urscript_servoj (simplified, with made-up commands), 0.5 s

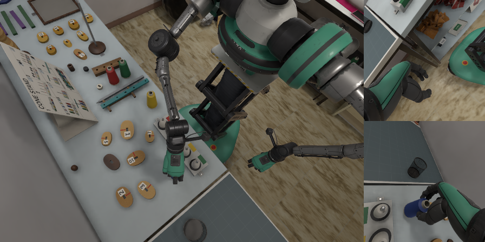R joints 62 2 -78 70 47 -53 18, 495 178 889, 1 0 -100, 63 78 1, 33, tips 15 20 124, 24 69 126, 6 68 126, -10 41 61, -21 40 55. L joints -35 93 -41 119 164 23 -87, 118 365 716, -33 7 -94, -91 24 33, 30, tips 15 -24 124, 24 -69 125, 7 -69 126, -10 -40 66, -22 -39 59. Torso joints 329. Base. Camera 617 266 1698, -31 -28 -91, -78 62 7
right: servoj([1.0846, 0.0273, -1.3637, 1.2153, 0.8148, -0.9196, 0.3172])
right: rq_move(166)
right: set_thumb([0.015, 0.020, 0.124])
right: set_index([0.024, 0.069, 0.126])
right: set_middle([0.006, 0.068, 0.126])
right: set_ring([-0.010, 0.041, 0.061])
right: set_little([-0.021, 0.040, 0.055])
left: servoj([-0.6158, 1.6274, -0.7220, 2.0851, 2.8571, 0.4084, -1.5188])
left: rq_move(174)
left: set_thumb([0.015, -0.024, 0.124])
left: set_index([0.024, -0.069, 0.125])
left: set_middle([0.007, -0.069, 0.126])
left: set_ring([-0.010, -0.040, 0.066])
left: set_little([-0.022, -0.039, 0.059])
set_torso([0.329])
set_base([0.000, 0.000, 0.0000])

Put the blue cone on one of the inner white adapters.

right: servoj([1.0563, 0.3711, -1.2905, 1.8301, 0.6744, -1.2353, 0.6965])
right: rq_move(205)
right: set_thumb([0.017, 0.039, 0.120])
right: set_index([0.023, 0.059, 0.124])
right: set_middle([0.006, 0.058, 0.122])
right: set_ring([-0.010, 0.042, 0.056])
right: set_little([-0.021, 0.040, 0.052])
left: servoj([-0.6159, 1.6279, -0.7224, 2.0855, 2.8561, 0.4088, -1.5178])
left: rq_move(173)
left: set_middle([0.007, -0.069, 0.125])
set_base([0.000, 0.000, 0.0001])
